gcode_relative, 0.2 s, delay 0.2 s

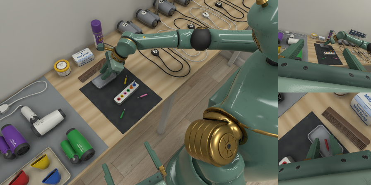R 626 199 38, 29 52 -80, 87 -49 0, 28. L 224 410 262, 95 -31 -7, -30 -95 11, 110. Camera 107 493 816, 37 -38 -85, -70 -72 2

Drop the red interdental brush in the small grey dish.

T1 G91 G1 X-2.3 Y-4.0 Z27.8 A0.0 B0.0 C0.0 S40.5
